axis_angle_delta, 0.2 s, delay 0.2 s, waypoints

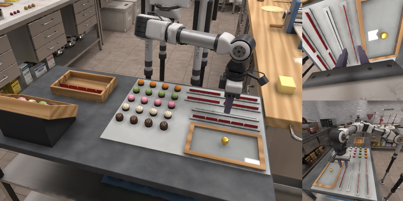R 683 377 91, 0 -1 -100, 100 9 0, 32. Base. Camera 1403 371 603, -75 -30 -59, -37 93 0

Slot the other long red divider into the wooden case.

position: 0.2 0.1 -5.4; rotation: -0.35 -0.81 0.48 0.2; gripper: 1.6
base: 0.0 0.0 0.0
